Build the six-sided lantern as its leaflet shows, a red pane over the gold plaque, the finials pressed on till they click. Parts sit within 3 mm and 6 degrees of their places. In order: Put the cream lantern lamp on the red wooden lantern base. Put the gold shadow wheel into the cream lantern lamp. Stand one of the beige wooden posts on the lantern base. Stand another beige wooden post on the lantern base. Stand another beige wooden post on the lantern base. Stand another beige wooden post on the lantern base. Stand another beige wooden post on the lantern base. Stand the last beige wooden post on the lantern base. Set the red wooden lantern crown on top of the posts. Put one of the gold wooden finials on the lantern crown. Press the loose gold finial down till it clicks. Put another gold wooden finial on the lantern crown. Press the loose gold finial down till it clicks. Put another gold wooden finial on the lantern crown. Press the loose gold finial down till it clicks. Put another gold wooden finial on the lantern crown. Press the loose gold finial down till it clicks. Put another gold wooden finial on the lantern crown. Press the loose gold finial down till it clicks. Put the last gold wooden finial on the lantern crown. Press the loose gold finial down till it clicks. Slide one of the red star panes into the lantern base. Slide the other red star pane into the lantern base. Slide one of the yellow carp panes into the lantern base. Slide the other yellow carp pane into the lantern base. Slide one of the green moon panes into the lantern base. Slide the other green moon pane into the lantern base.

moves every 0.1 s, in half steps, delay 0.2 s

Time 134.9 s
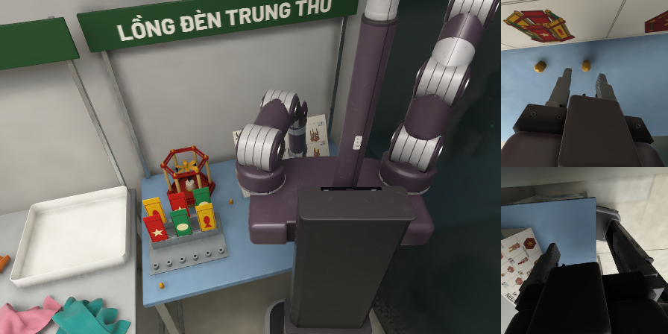C545 R625698454500600500536500407094e614574436 L535786501500600500600500497044e525664474

L498500500
L500502502
L501504504
L501504506
L501506504
L501506504
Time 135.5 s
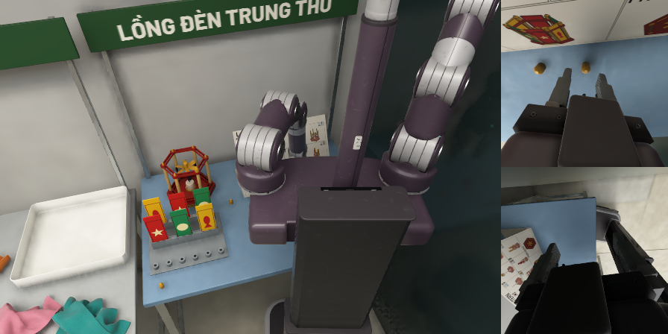C545 R625698454500600500536500407094e614574436 L536786502500600500600500497044e525666474

L502508502
L500508500
L498508498
L498508498
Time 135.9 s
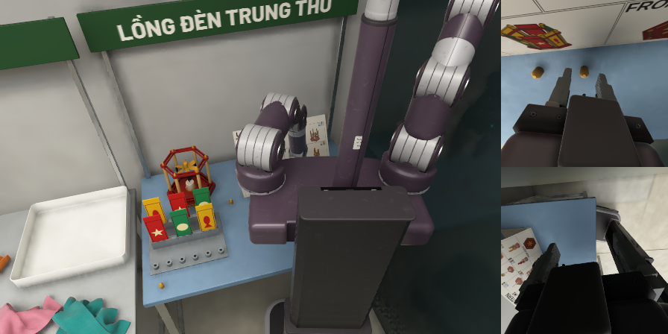C545 R625698454500600500536500407094e614574436 L536788503500600500600500497044e525669473

L498508500
L498508500
L498510498
L500508498
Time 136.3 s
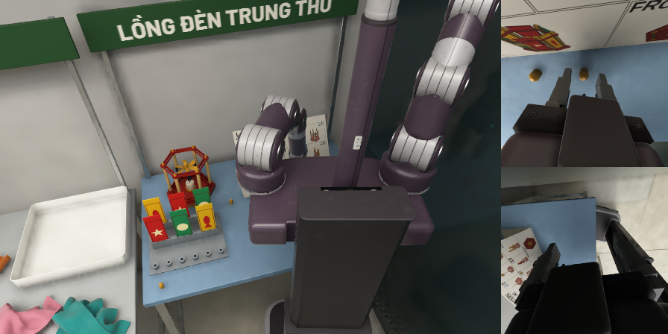C545 R625698454500600500536500407094e614574436 L536790503500600500600500497044e525671473

L498508498
L498506500
L498504500
hold
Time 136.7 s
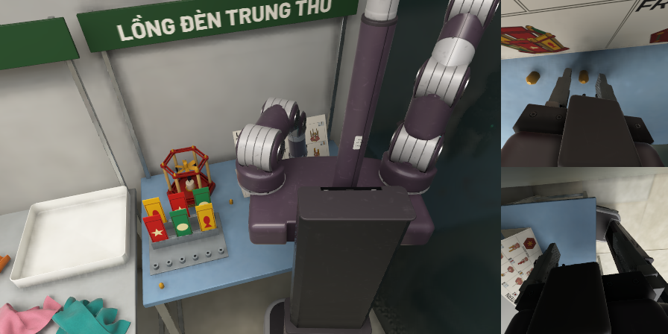C545 R625698454500600500536500407094e614574436 L536793503500600500600500497044e524674472

hold
hold
L498498498500500500460
L498498498500500500460
L500500498500500500461
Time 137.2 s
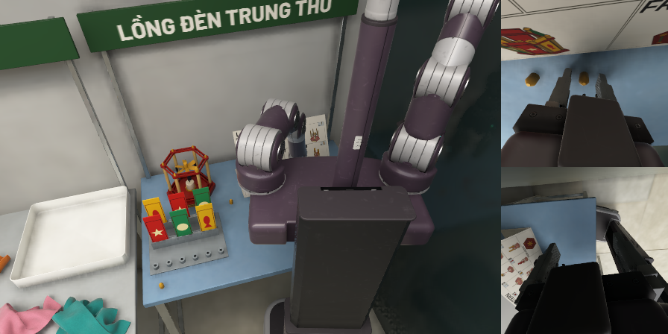C545 R625698454500600500536500407094e614574436 L536793503500600500600500497044e524674472

hold
hold
hold
hold
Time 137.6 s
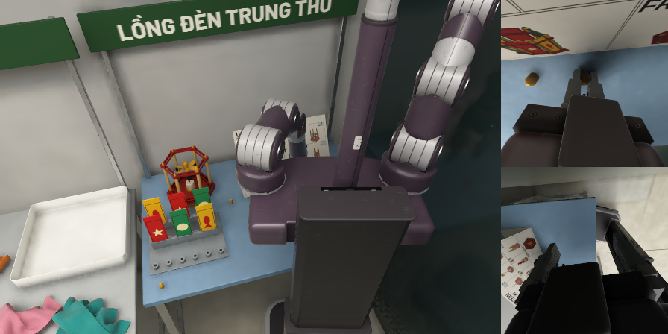C545 R625698454500600500536500407094e614574436 L536793503500600500600500497016e525674472

hold
L496486497
L493472496
L475456495500496500500
L451444490500492500500
L431434486500490500500
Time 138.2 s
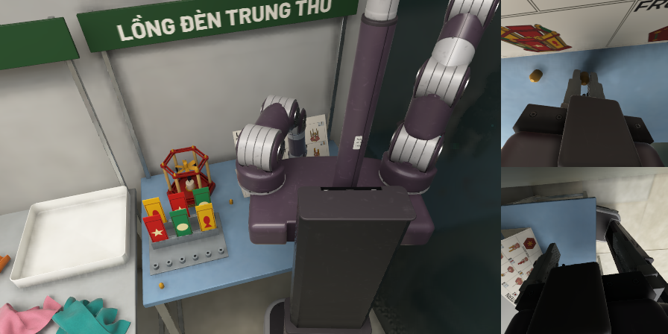C545 R625698454500600500536500407094e614574436 L534788503501600500600500498016e524667474

L422432484498488502500
L415432486498486502500
L412432490498484502500
L411434496498482502500
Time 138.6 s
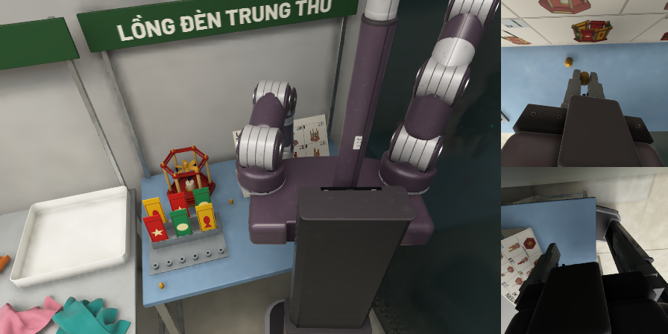C545 R625698454500600500536500407094e614574436 L518774500501600501600499507016e514650478

L410438502500482502500
L410442508500482502500
L410444512498482502500
L406446517498482502500
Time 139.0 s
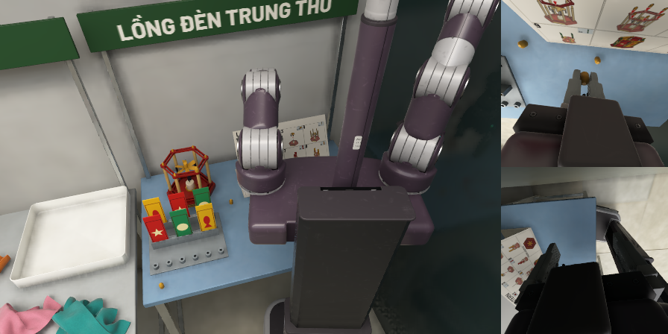C545 R625698454500600500536500407094e614574436 L499760501501600501598499520016e499636478

L406448521500482502500
L404450527500484502500
L404452527500484500500
L402458529500486500500
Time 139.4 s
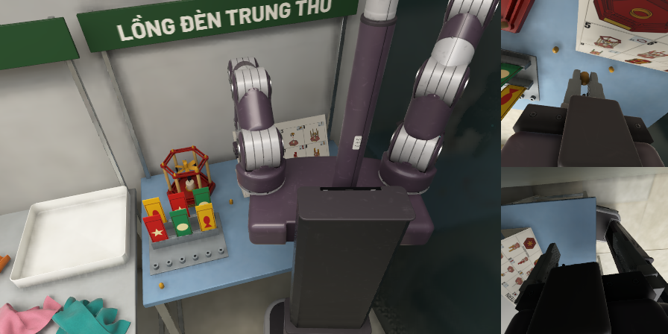C545 R625698454500600500536500407094e614574436 L479749505500600500595500532016e485628476

L400464528500486502500
L398470528500486502500
L400476528500488502500
L409484524500492502500
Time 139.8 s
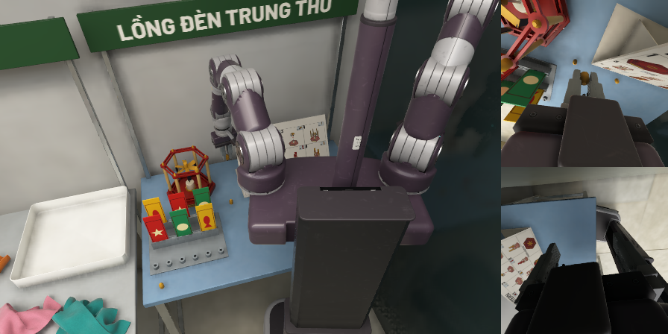C545 R625698454500600500536500407094e614574436 L457741512501600500591499542016e472627474

L425490519502492502500
L446494513
L468498508
L487498503500498500500
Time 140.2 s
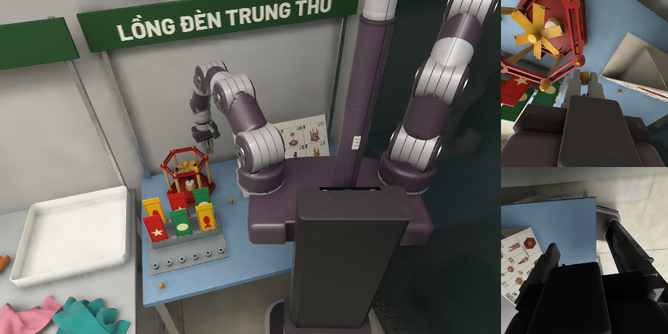C545 R625698454500600500536500407094e614574436 L442739516500600500588500547016e465630473

hold
L500498498
hold
hold
hold
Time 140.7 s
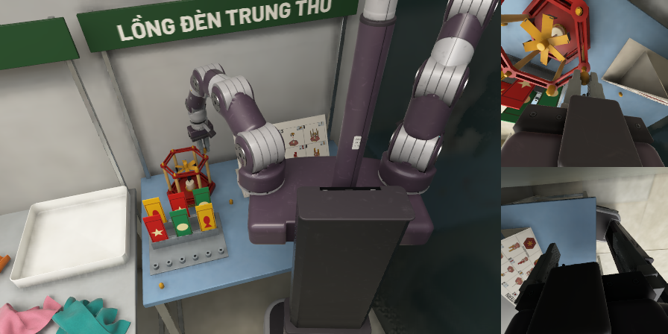C545 R625698454500600500536500407094e614574436 L439739517500600500588500548016e463633473

hold
L502498498
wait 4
L500504498
L500508498
L500508498
